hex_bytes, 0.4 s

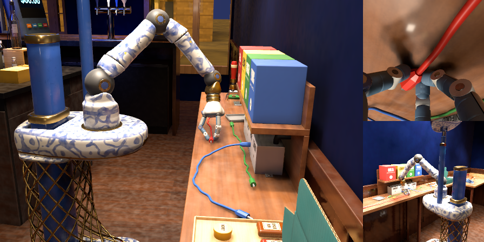R 142 487 1366, 3 90 -43, 99 -8 -10, 8, tips 0 -26 145, 5 2 147, -5 2 147. Base. Camera 503, 0 29 96, 100 -1 0

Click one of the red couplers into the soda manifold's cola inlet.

7518496FA7A680E78CC0B8007E481781180C82C7E380B837800800800
